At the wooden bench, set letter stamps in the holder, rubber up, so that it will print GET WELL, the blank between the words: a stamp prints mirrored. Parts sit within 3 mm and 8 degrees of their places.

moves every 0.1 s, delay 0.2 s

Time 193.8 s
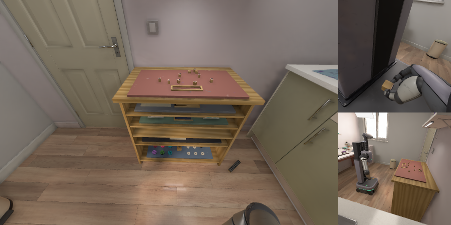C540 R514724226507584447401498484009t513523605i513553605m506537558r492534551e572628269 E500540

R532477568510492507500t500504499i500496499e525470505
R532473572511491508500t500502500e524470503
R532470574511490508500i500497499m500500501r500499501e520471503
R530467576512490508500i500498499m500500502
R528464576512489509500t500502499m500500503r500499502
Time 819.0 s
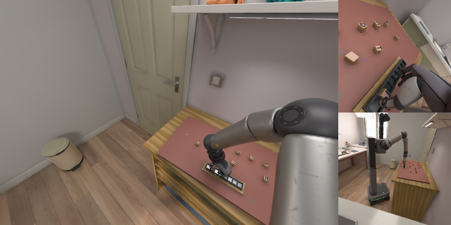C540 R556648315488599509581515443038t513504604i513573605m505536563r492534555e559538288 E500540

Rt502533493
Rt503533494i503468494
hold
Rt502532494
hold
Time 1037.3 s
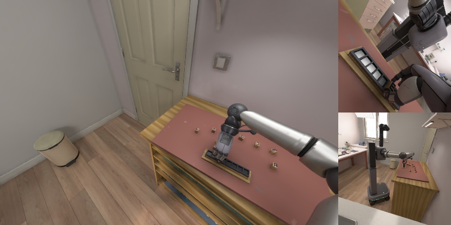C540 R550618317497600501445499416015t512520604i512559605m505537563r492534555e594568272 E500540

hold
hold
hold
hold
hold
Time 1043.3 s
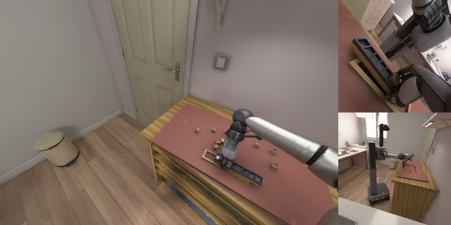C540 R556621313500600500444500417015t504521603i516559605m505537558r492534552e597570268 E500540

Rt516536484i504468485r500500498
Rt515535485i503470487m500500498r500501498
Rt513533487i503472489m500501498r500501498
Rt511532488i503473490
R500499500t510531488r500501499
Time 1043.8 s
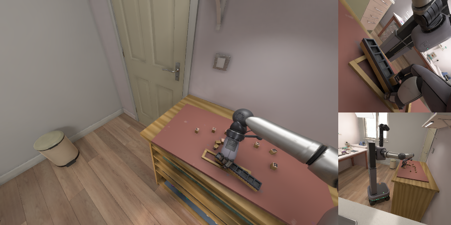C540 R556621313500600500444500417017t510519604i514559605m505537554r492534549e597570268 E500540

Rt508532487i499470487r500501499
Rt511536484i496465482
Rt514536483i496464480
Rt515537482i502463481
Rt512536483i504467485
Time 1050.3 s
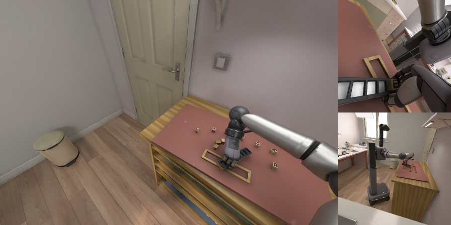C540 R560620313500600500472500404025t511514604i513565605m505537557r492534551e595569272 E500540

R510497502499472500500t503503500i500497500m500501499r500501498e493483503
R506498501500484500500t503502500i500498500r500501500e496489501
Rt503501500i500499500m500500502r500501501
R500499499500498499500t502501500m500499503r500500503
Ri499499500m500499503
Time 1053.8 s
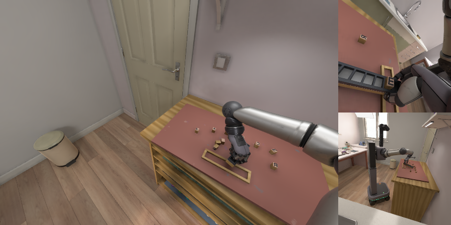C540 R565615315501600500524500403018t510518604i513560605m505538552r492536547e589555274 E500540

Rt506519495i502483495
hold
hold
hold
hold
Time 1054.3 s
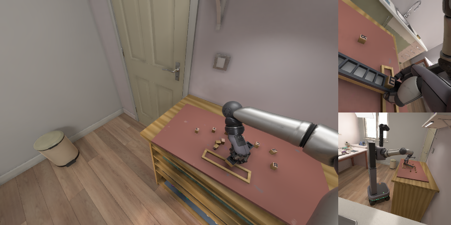C540 R565615315501600500524500403017t511519604i513559605m505538552r492536547e589555274 E500540

R499497499501500498500
R498495499502500495500e496491500
R497492499502500492500e491484502
R497490499503501489500e487479503
R497489499503501486500e484476503
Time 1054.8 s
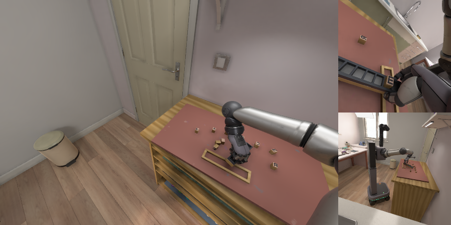C540 R565615315503600501524500403017t511519604i513559605m505538552r492536547e589555274 E500540

R497489499504500485500e481474503
R497489499504500484500e480474503
R497489499504500485500e479475503
R497490499503501488500e481479502
R498492499502501491500e484483501
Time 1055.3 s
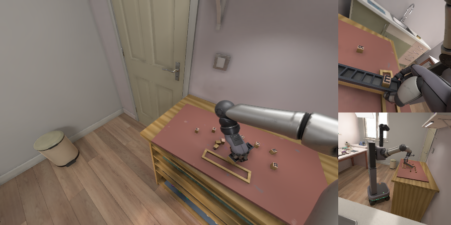C540 R565611315521598505524500403017t511519604i513559605m505538552r492536547e582545275 E500540

hold
hold
hold
hold
hold
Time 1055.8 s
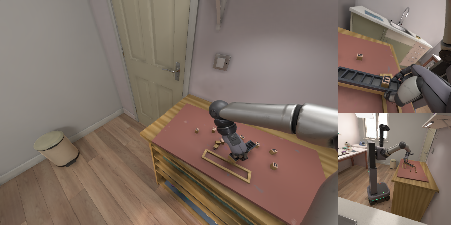C540 R565608315533594508524500403017t511520604i513559605m505538552r492536547e576539276 E500540

hold
hold
hold
hold
hold
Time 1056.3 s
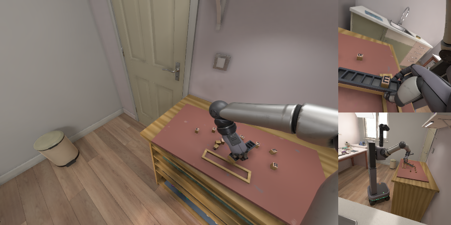C540 R565608315533594508524500403016t511520604i513559605m505538552r491536547e576539276 E500540

hold
hold
hold
hold
hold
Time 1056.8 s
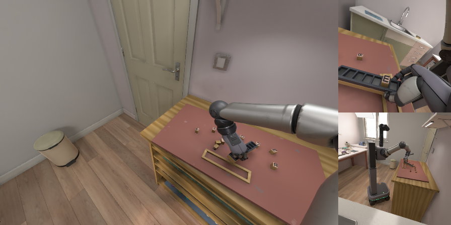C540 R565608315533594508524500403016t511520604i513559605m505538552r492536547e576539276 E500540

hold
hold
hold
hold
R499496499
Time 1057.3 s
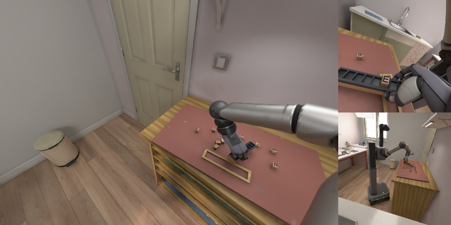C540 R565608315533594508524500403016t511520604i513559605m505538552r491536547e576539276 E500540

R499492499
R499487499
R498485499
R498484499
R499486499e495491496
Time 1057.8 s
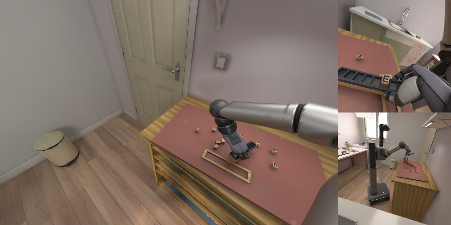C540 R565606315533594508524500403016t511520604i513559605m505538552r492536547e576538275 E500540

R499490500
hold
hold
hold
hold
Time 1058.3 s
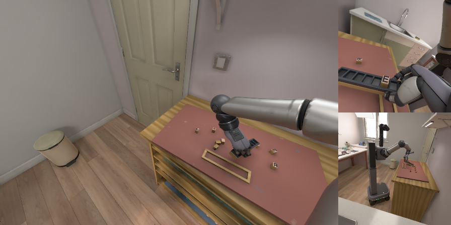C540 R565602315533594508524500403016t511520604i513559605m505538552r492536547e575535274 E500540

hold
hold
hold
hold
hold
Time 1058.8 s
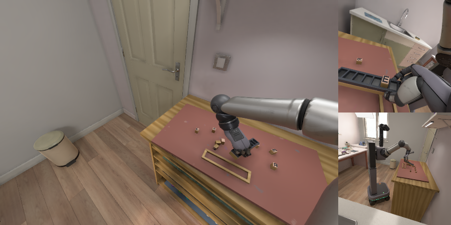C540 R565602315533594508524500403016t511520604i513559605m505538552r492536547e575535274 E500540

hold
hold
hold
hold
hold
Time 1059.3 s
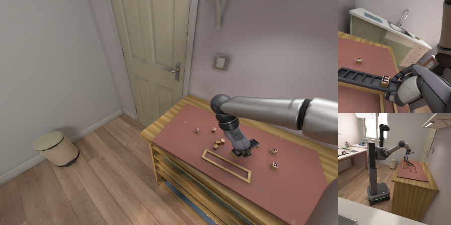C540 R565602315533594508524500403016t511520604i513559605m505538552r492536547e575535274 E500540

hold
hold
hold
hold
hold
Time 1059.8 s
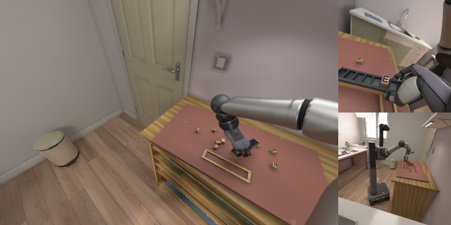C540 R565602315533594508524500403016t511520604i513559605m505538552r492536547e575535274 E500540

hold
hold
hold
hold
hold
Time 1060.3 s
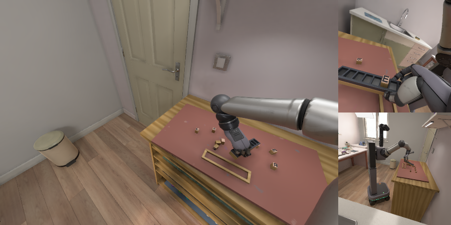C540 R565602315533594508524500403016t511520604i513559605m505538552r492536547e575535274 E500540

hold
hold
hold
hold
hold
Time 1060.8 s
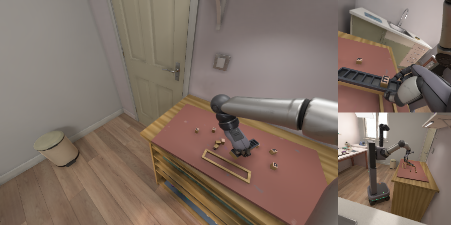C540 R565602315533594508524500403016t511520604i513559605m505538552r492536547e575535274 E500540

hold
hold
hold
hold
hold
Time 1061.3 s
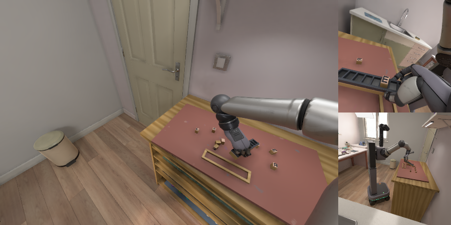C540 R565602315533594508524500403016t511520604i513559605m505538552r492536547e575535274 E500540

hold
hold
Rt503517495i502482495
hold
hold
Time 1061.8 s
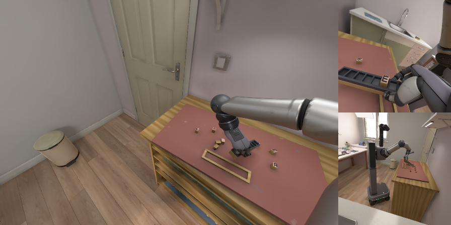C540 R565602315533594508524500403016t511520604i513559605m505538552r492536547e575535274 E500540

R499499499
hold
hold
hold
hold
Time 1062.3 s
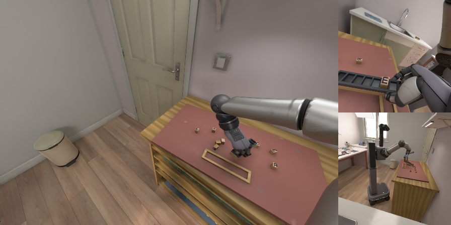C540 R565602315533594508524500403016t509520603i514559605m505538552r492536547e575535274 E500540

hold
Rt507517496
hold
hold
hold
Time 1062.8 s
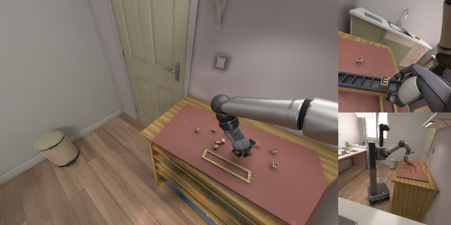C540 R565602315533594508524500403016t509520603i514559605m505538552r492536547e575535274 E500540

hold
hold
hold
hold
hold
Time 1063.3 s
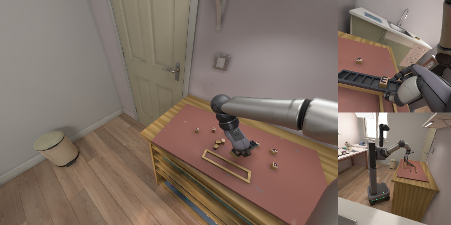C540 R565602315533594508524500403016t511520604i514559605m505538552r492536547e575535274 E500540

hold
hold
hold
hold
R499498500502503500500
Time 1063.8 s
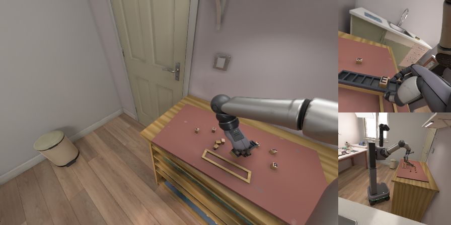C540 R565602315533594508524500403016t511519604i514559605m505538552r492536547e575535274 E500540

R500498500505506502500
R501498501508510503500
R501498501511514505500
R502498502515517506500
R502499502518520506500
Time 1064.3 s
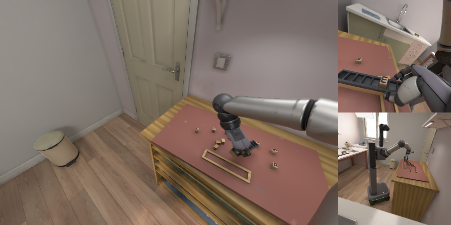C540 R565602315532594510518505402016t511519604i514559605m505538552r492536547e576535273 E500540

R502500502520523506500
R501501502522526506500
R501501503524528505500
R501502504526529504500
R501504504528530503500e522512471
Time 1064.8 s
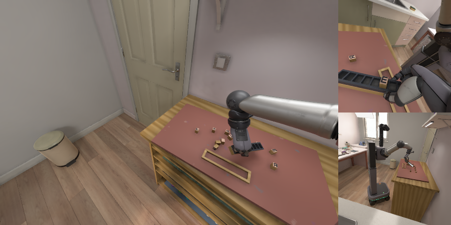C540 R566602317529592526488530405016t511519604i514559605m505538552r492536547e583536264 E500540

R501506505529531501500e526522473
R500508505529531499500e529532477
R500509506529532497500e527539485
R499510506530532495500e523539490
R499511507530532494500e517535497
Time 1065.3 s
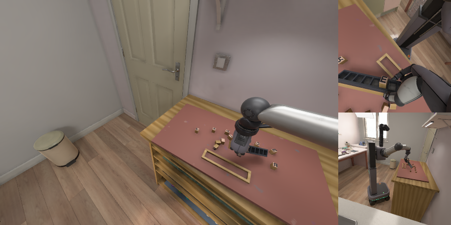C540 R568604319543578545452562438016t511520604i514559605m505538552r492536547e593543253 E500540

R499512507529531492500e510526504
R499512507527530491500e500510512
R500513508525528489500t502518495e492496520
R499513508523526488500e485487527
R499513508520524488500e479481532
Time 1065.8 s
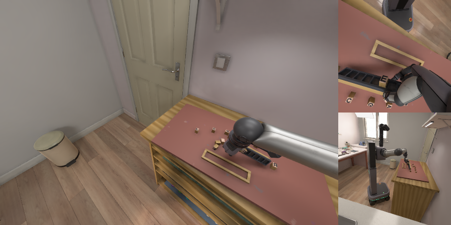C540 R569608322571552547444582494016t513520604i513559605m505538552r492536547e599555253 E500540

R499512507518522489500e474480535
R500510506516520489500
R500508505513517490500
R500505504510513492500
R499503503507509495500
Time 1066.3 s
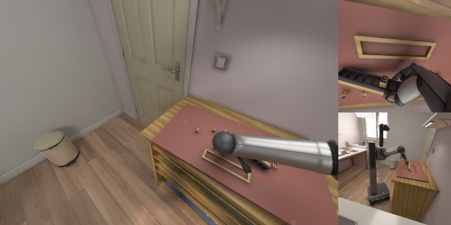C540 R570613325592526530464586535016t511520604i514559605m505538552r492536547e591548266 E500540

R499501502504505497500
R499500500
hold
hold
hold
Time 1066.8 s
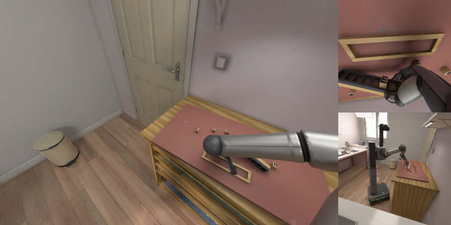C540 R570614326597516520476585547016t510520604i514559605m505538552r492536547e585546273 E500540

hold
hold
hold
hold
hold
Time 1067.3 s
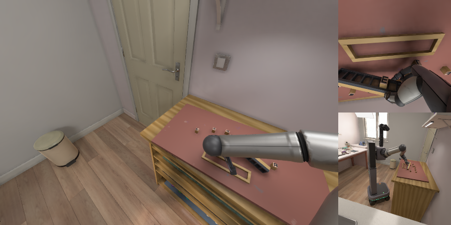C540 R570614326597516520476585547016t510520604i514559605m505538552r492536547e585546273 E500540

hold
hold
hold
hold
Rt507517495
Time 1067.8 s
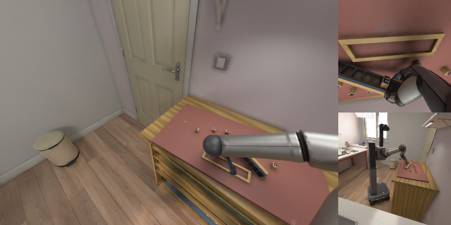C540 R570614326597516520476585547016t509520604i514559605m505538552r492536547e585546273 E500540

R500500499499500502500
R500500499496500506500
R500501500493500511500
R500502500489500515500
R500503501488500517500
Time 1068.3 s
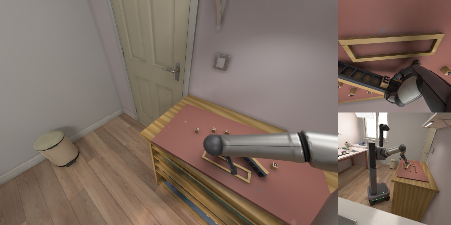C540 R571614326596519519474585546016t510520604i514559605m505538552r492536547e586546272 E500540

R500504500488500518500
R499505500489500517500
R500504500491500514500
R500503501494500510500t510517496
hold
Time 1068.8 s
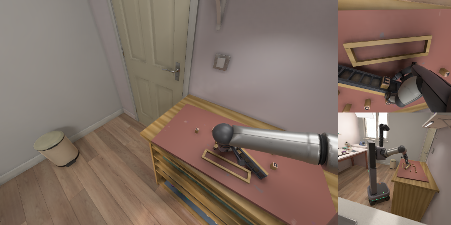C540 R571617326589543514455583532016t508520603i514559605m505538552r492536547e591549267 E500540

R499500500
hold
Rt511519495
hold
Rt510516496i500486496
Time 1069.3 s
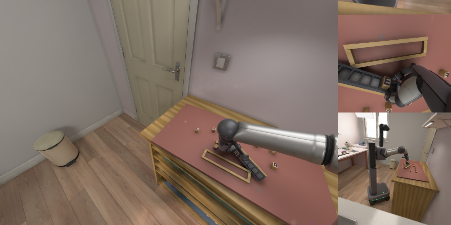C540 R571618326585552511447581527016t508519604i515558605m505538552r492536547e592550266 E500540

Rt504507499i500494499
R498500499t500499500i500501500
R497499498t500498500i500502500
R495498496t501497500i500503500e501503500
R492497494t501496500i500503500
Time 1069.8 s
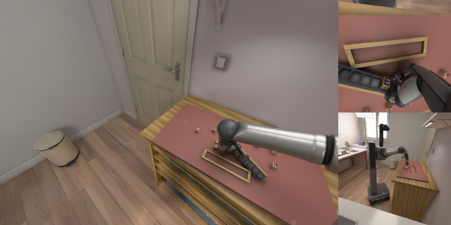C540 R571618326585552511447581527017t507519604i515559605m505538552r492536547e592550266 E500540

R488496491500500500500t502495501i499505500m500499504r500499504
R485495490t504496501m500498506r500498505
R484494489i498502500m500499506r500498506
R485494489i499501500m500500505r500499504
R487495490m500500504r500500503
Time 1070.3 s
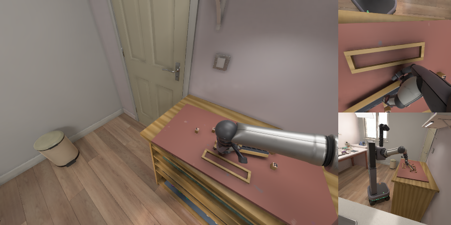C540 R567617324585552512447581527026t509513604i514566606m505537556r492535550e592550266 E500540

R491497494t501500500m500500503r500500502
Rm500500502
hold
hold
hold
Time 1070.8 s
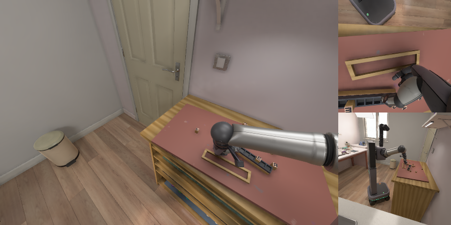C540 R563616320585552512447581527027t512512605i513567605m505536562r492534555e591548267 E500540

R499499499
hold
hold
hold
hold
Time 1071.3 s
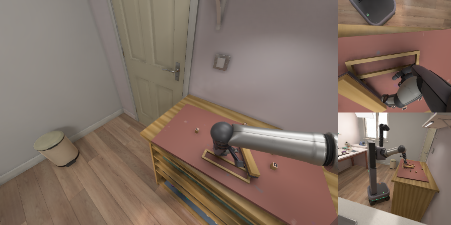C540 R563616320585552512447581527027t512512605i513567606m505536562r492534555e591548267 E500540

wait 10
R499496500498500503500
R499492500495500507500
R500486501491500513500
R501482501488500517500
R501479501485500520500
R501479501485500521500
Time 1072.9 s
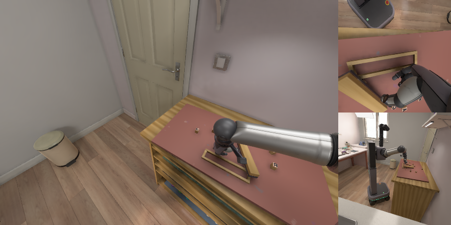C540 R563614320581558509442578523027t512512605i513567606m505536562r492534555e592549265 E500540

R500484501489500516500
hold
R499496500
hold
hold
